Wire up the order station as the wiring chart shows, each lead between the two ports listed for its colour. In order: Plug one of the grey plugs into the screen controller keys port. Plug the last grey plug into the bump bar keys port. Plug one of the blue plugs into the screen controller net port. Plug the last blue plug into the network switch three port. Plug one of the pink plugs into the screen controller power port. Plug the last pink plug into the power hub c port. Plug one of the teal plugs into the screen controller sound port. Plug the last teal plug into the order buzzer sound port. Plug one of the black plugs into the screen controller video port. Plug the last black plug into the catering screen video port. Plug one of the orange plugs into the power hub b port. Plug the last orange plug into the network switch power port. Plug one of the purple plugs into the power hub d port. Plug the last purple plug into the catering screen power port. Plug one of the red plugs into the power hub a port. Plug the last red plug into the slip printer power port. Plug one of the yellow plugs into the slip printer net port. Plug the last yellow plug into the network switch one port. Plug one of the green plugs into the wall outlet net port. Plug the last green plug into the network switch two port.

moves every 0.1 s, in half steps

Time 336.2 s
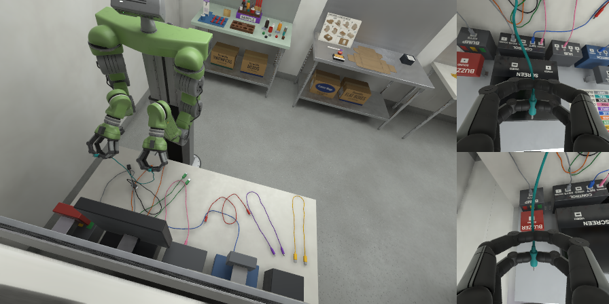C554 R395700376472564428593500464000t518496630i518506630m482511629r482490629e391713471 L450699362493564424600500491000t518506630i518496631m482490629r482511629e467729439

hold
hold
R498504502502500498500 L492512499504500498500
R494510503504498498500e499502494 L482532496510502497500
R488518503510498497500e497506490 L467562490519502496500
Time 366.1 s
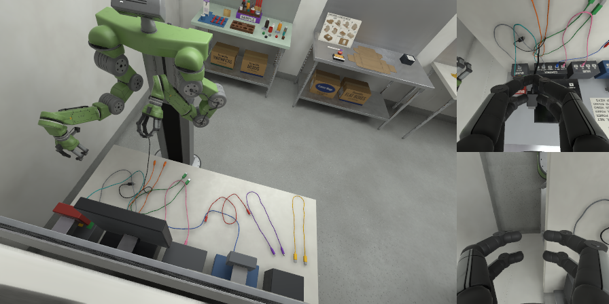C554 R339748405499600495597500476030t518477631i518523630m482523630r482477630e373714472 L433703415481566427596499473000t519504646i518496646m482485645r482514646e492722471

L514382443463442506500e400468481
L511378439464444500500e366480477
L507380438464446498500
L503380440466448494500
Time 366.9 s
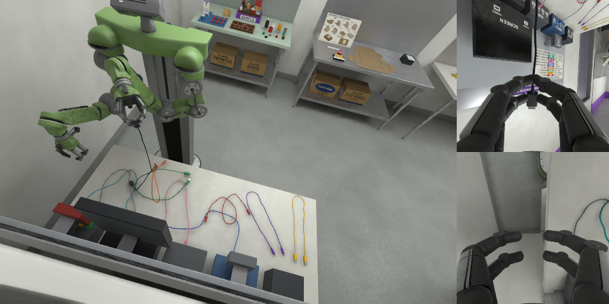C554 R339748405499600495597500476030t518477631i518523630m482523630r482477630e373714472 L437653389545529416588499547000t519504646i518496646m482485645r482514646e446701456

L489378451483462490500
L490380449483462490500
L492380449483464488500
L495386457487468489500
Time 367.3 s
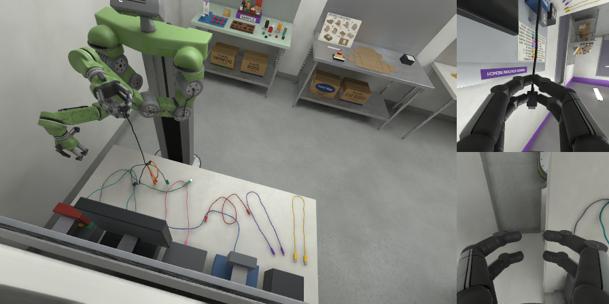C554 R339748405499600495597500476030t518477631i518523630m482523630r482477630e373714472 L435628379569516430571500570000t519504646i518496646m482485645r482514646e430681443

L496396467491476489500
L500414484493488493500
L502430496
L504444502
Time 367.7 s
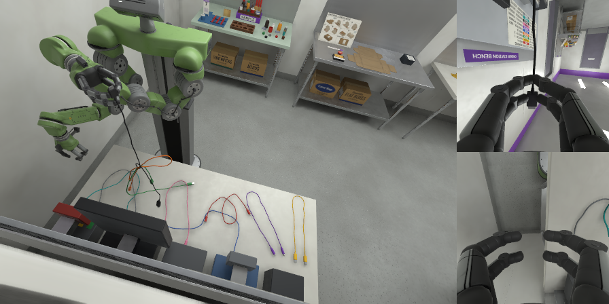C554 R339749405499600495597500476030t518477631i518523630m482523630r482477630e373714472 L434610374578511438562500578000t519504646i518496646m482485645r482514646e425665436

L504456504
L502466502
L502474500e500476500
Re498502498 L504476500e502476500
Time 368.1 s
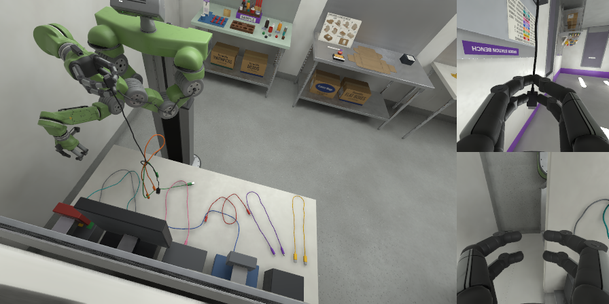C554 R339749405499600495597500476030t518477631i518523630m482523630r482477630e373714472 L434602374578510438562500578000t519504646i518496646m482485645r482514646e424659436

L504474502
L504466504498500498500
L504454504
L504426502495500493500
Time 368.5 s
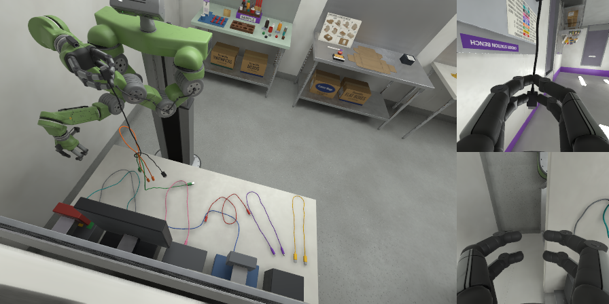C554 R339748405499600495597500476030t518477631i518523630m482523630r482477630e373714472 L434595374578509438562500578000t519504646i518496646m482485645r482514646e423653435

L504400500491500489500
L506392501489500489500
L506398503491502489500
L506422503493502491500
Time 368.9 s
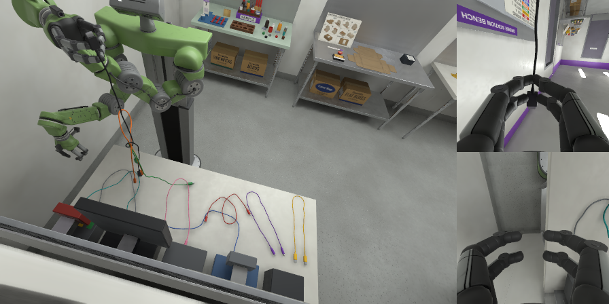C554 R339749405499600495597500476030t518477631i518523630m482523630r482477630e373714472 L434574374579500438562500579000t519504646i518496646m482485645r482514646e423637435

L506450505495502493500e508462503
L506476503
L504490502
hold
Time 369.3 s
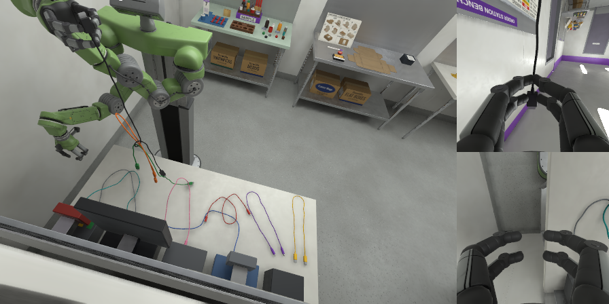C554 R339748405499600495597500476030t518477631i518523630m482523630r482477630e373714472 L435567374578496438562500578000t519504646i518496646m482485645r482514646e424632436

hold
hold
hold
L506500505
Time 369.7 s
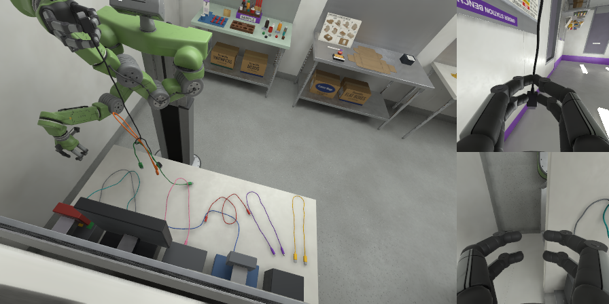C554 R339749405499600495597500476030t518477631i518523630m482523630r482477630e373714472 L434567374578496437563500578000t519504646i518496646m482485645r482514646e424632436

L508500505
hold
hold
hold
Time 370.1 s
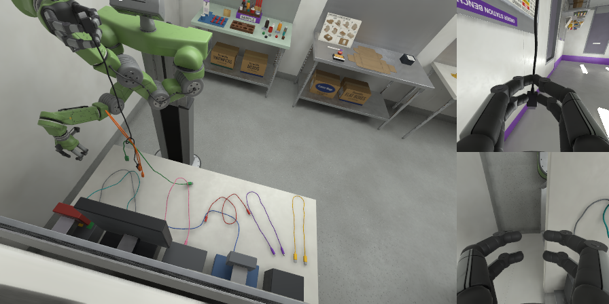C554 R339748405499600495597500476030t518477631i518523630m482523630r482477630e373714472 L435567374578496437563500578000t519504646i518496646m482485645r482514646e424633436

hold
hold
hold
hold
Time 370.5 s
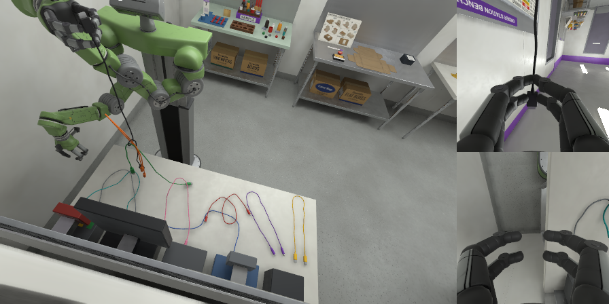C554 R339748405499600495597500476030t518477631i518523630m482523630r482477630e373714472 L435567374578496437563500578000t519504646i518496646m482485645r482514646e424633436

hold
hold
hold
hold
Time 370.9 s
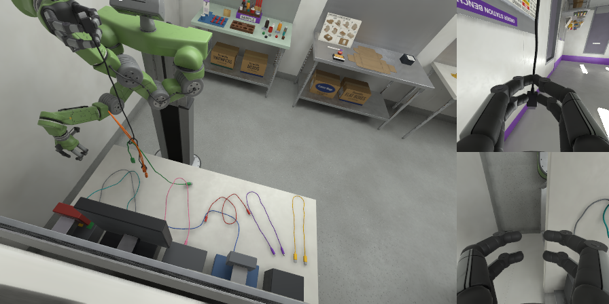C554 R339748405499600495597500476030t518477631i518523630m482523630r482477630e373714472 L435567374578496437563500578000t519504646i518496646m482485645r482514646e424633436

hold
hold
hold
hold
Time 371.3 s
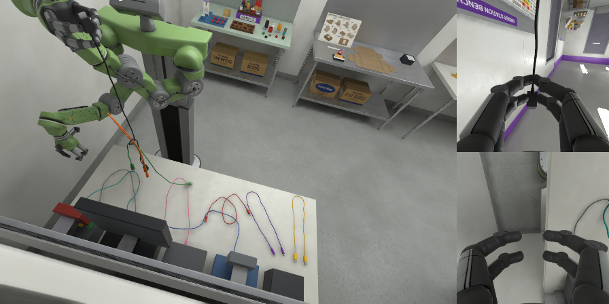C554 R339748405499600495597500476030t518477631i518523630m482523630r482477630e373714472 L435567374578496437563500578000t519504646i518496646m482485645r482514646e424633436

hold
hold
hold
hold
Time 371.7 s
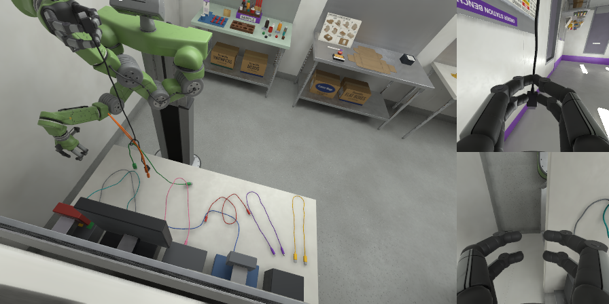C554 R339748405499600495597500476030t518477631i518523630m482523630r482477630e373714472 L435567374578496437563500578000t519504646i518496646m482485645r482514646e424633436

hold
hold
hold
hold
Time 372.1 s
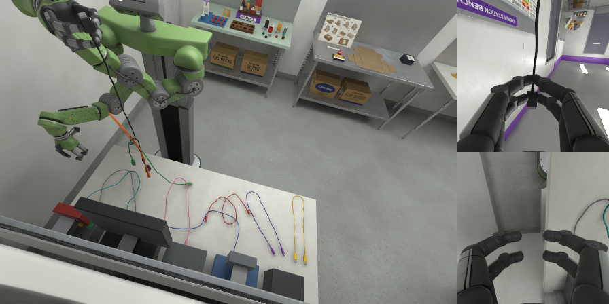C554 R339748405499600495597500476030t518477631i518523630m482523630r482477630e373714472 L435567374578496437563500578000t519504646i518496646m482485645r482514646e424633436

hold
hold
hold
hold
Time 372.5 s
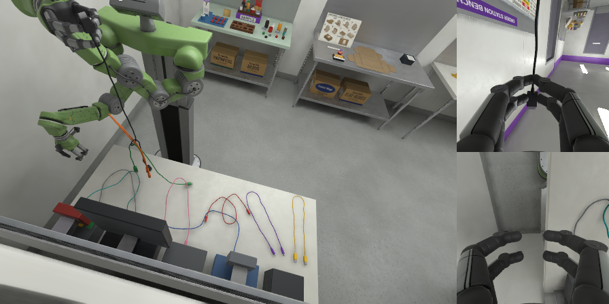C554 R339748405499600495597500476030t518477631i518523630m482523630r482477630e373714472 L435567374578496437563500578000t519504646i518496646m482485645r482514646e424633436

hold
hold
hold
Lt499462469
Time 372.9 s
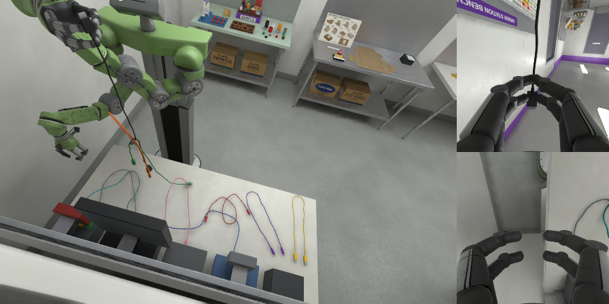C554 R339748405499600495597500476030t518477631i518523630m482523630r482477630e373714472 L435567374578496437563500578000t519504646i518496646m482485645r482514646e424633436

hold
hold
hold
hold
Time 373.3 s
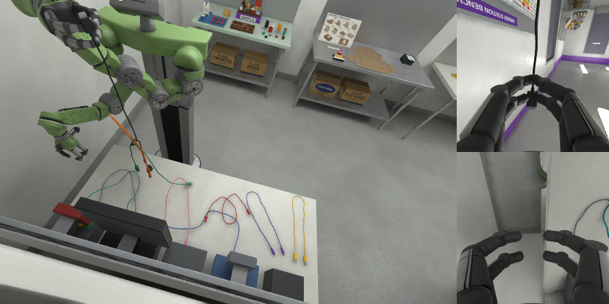C554 R339748405499600495597500476030t518477631i518523630m482523630r482477630e373714472 L435567374578496437563500578000t519504646i518496646m482485645r482514646e424633436

hold
hold
hold
hold
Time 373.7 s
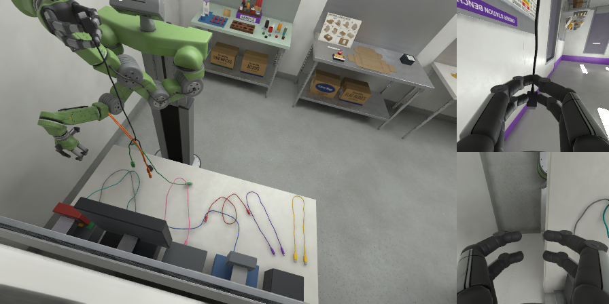C554 R339748405499600495597500476030t518477631i518523630m482523630r482477630e373714472 L435567374578496437563500578000t519504646i518496646m482485645r482514646e424633436

hold
hold
hold
hold
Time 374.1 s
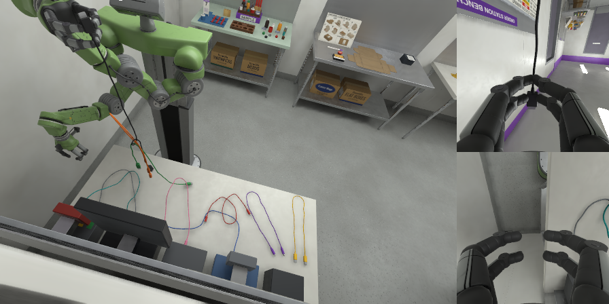C554 R339748405499600495597500476030t518477631i518523630m482523630r482477630e373714472 L435567374578496437563500578000t519504646i518496646m482485645r482514646e424633436

hold
hold
hold
hold
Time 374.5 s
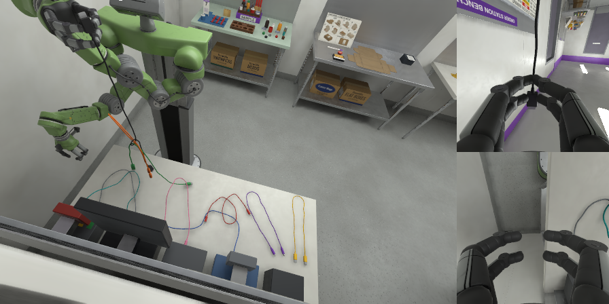C554 R339748405499600495597500476030t518477631i518523630m482523630r482477630e373714472 L435567374578496437563500578000t519504646i518496646m482485645r482514646e424633436

hold
hold
hold
hold
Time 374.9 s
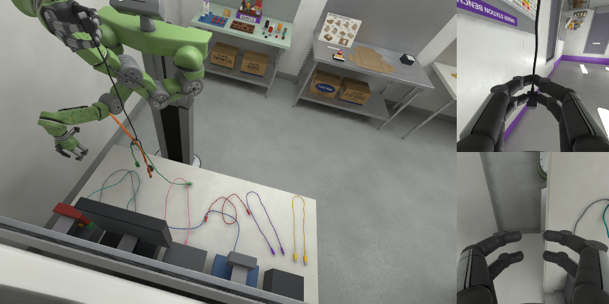C554 R339748405499600495597500476030t518477631i518523630m482523630r482477630e373714472 L435567374578496437563500578000t519504646i518496646m482485645r482514646e424633436

hold
hold
hold
hold
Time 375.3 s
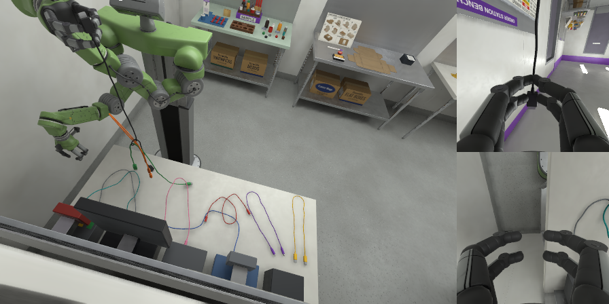C554 R339748405499600495597500476030t518477631i518523630m482523630r482477630e373714472 L435567374578496437563500578000t519504646i518496646m482485645r482514646e424633436

hold
hold
hold
hold
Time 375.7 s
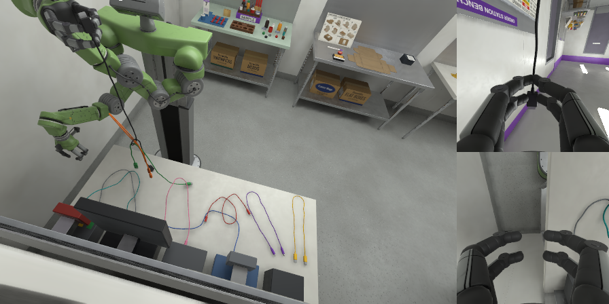C554 R339748405499600495597500476030t518477631i518523630m482523630r482477630e373714472 L435567374578496437563500578000t519504646i518496646m482485645r482514646e424633436

hold
hold
hold
hold
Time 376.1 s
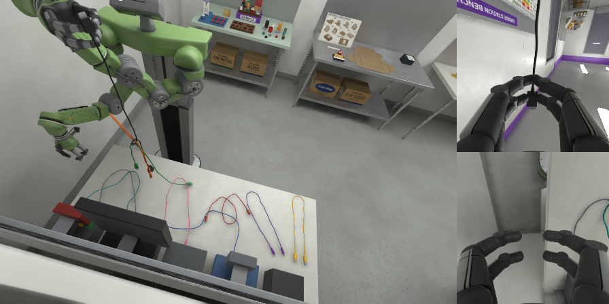C554 R339748405499600495597500476030t518477631i518523630m482523630r482477630e373714472 L435567374578496437563500578000t519504646i518496646m482485645r482514646e424633436

hold
hold
hold
L497506510
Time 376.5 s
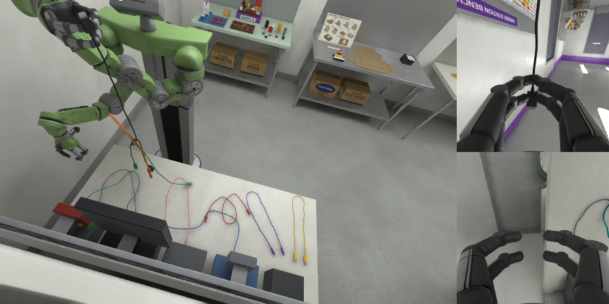C554 R339748405499600495597500476030t518477631i518523630m482523630r482477630e373714472 L435567374578496437563500578000t519504646i518496646m482485645r482514646e424633436

L488512517500502502500
L473522529502504504500
L461532540504506504500
L453540547504508504500
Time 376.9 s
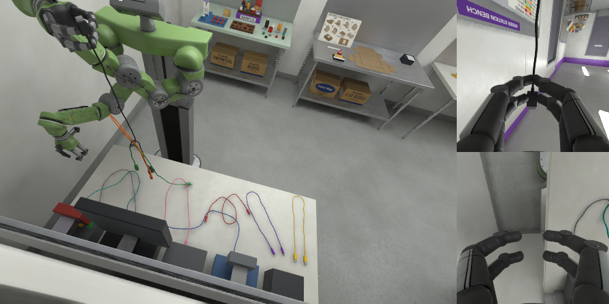C554 R339748405499600495597500476030t518477631i518523630m482523630r482477630e373714472 L429572379576499435565500576000t519504646i518496646m482485645r482514646e421636440

L450542549506508505500
L450544549505508507500
L452542549505508507500
L452542549506508505500
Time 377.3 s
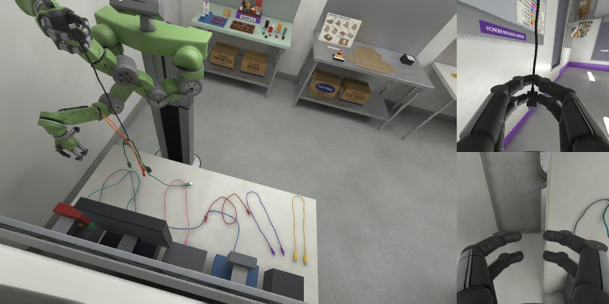C554 R339748405499600495597500476030t518477631i518523630m482523630r482477630e373714472 L417581389572503430570500572000t519504646i518496646m482485645r482514646e416641447

L452542549504506504500
L451542547504506504500
L451542547505508507500
L453542547505508507500
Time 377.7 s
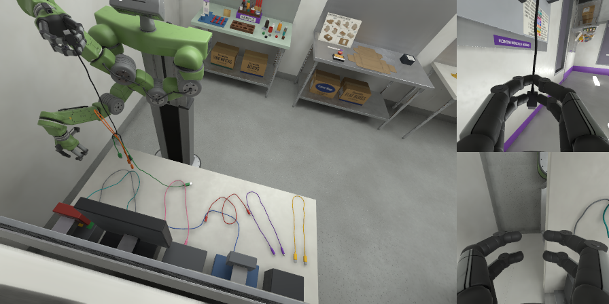C554 R339748405499600495597500476030t518477631i518523630m482523630r482477630e373714472 L406591399567508426574500567000t519504646i518496646m482485645r482514646e411645455

L453542547506508505500
L455546545506508505500
L461550540506508505500
L473552529
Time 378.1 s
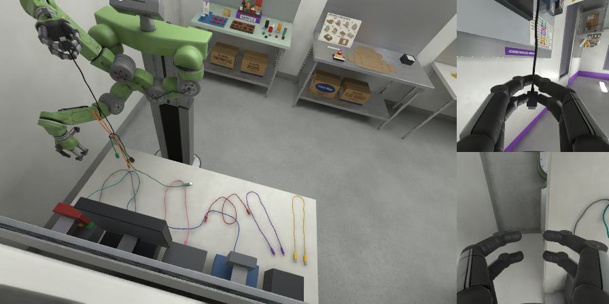C554 R339748405499600495597500476030t518477631i518523630m482523630r482477630e373714472 L395601408562513423578500563000t519504646i518496646m482485645r482514646e408650461

L486552517
L495554506
L502554502
L504554502
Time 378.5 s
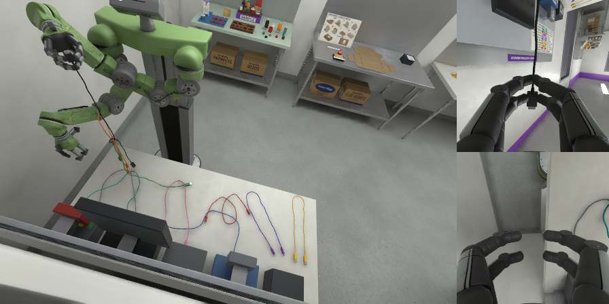C554 R339749405499600495597500476030t518477631i518523630m482523630r482477630e373714472 L393612409562513422578500562000t519504646i518496646m482485645r482514646e408659463

L506552503
L518550504
L534548504
L546544501e530550497
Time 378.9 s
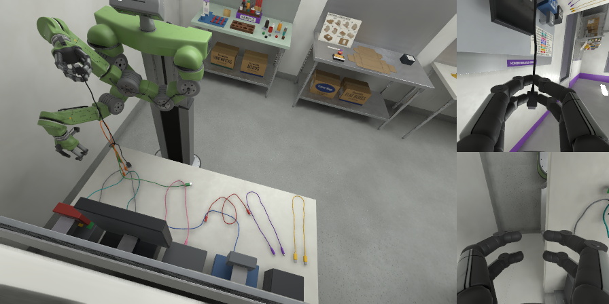C554 R339749405499600495597500476030t518477631i518523630m482523630r482477630e373714472 L395623410561513422578500562000t519504646i518496646m482485645r482514646e410671463

L554542500e536548498
L562542501502498502500
L570548500
L575550498504500502500
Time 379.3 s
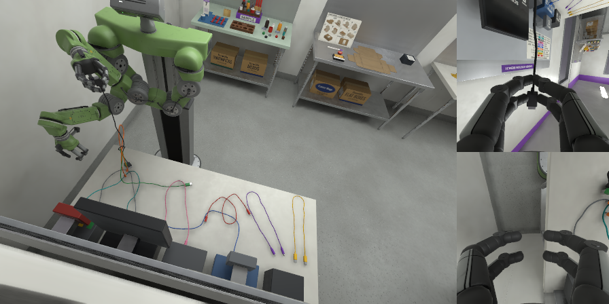C554 R339748405499600495597500476030t518477631i518523630m482523630r482477630e373714472 L408633409561514422578501562000t519504646i518496646m482485645r482514646e419683463

L579552499504500502500
L579552499504498502500
L579552499504498502500
L579552499504498502500
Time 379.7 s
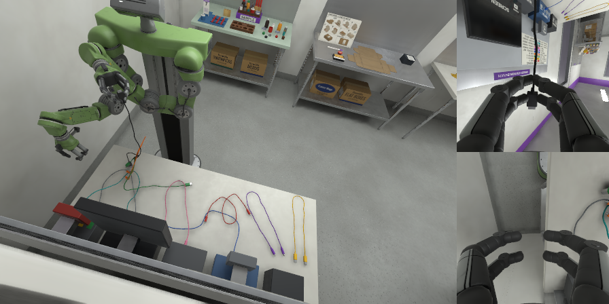C554 R339748405499600495597500476030t518477631i518523630m482523630r482477630e373714472 L424644409561517422579500562000t519504646i518496646m482485645r482514646e431696463

L577556496504498504500
L577560494506498505500
L577562493508498505500
L579566493508498505500e575546498
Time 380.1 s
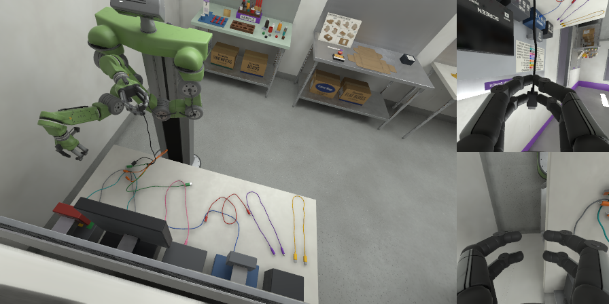C554 R339748405499600495597500476030t518477631i518523630m482523630r482477630e373714472 L440657407560521423579500562000t519504646i518496646m482485645r482514646e444708462

L577568493508498505500
L578568491507498507500
L576566490507498507500
L574564490506500505500
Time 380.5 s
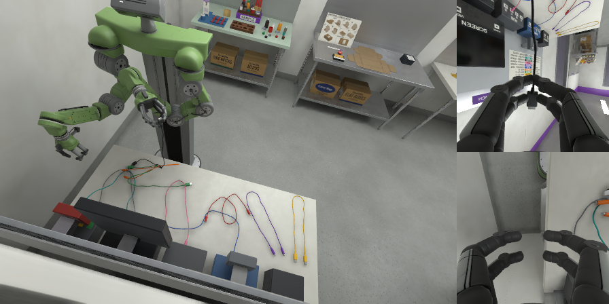C554 R339748405499600495597500476030t518477631i518523630m482523630r482477630e373715472 L456671405560527424578500562000t519504646i518496646m482485645r482514646e461717464

L567560491506500505500
L553546496506498505500
L534530498
L514514500
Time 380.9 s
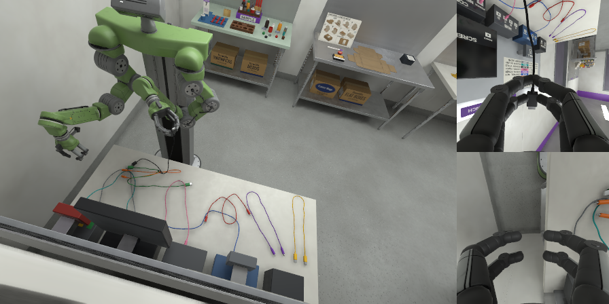C554 R339748405499600495597500476030t518477631i518523630m482523630r482477630e373715472 L467681404559530425578501562000t519504646i518496646m482485645r482514646e474723466

hold
L500500502
hold
L502500502
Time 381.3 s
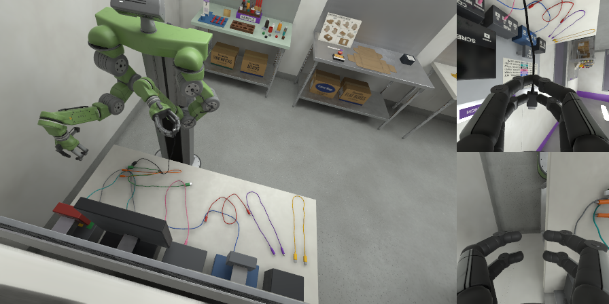C554 R339748405499600495597500476030t518477631i518523630m482523630r482477630e373715472 L467682403559531426578500562000t519504646i518496646m482485645r482514646e475723466

hold
L500500502
hold
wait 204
R504500502
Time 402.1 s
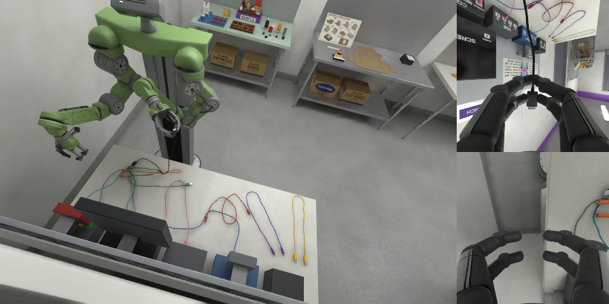C554 R339748405499600495597500476030t518477631i518523630m482523630r482477630e373715472 L467682403559531426578500562000t519504646i518496646m482485645r482514646e475723466

R515502506500502500500
R531508510500504500500
R561516517500510500500e527512531
R586524522500514500500e535512546
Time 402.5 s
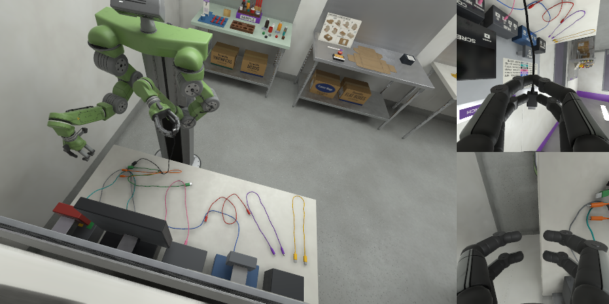C554 R348751408498600495596500471030t518477631i518523630m482523630r482477630e376716475 L467682403559531426578500562000t519504646i518496646m482485645r482514646e475723466

R604528528500516500500e534512556
R611530531500518498500e528514555
R614532529500518498500e521514551 L500498502e504494500
R612532529502518498500e511516544 Le506492501
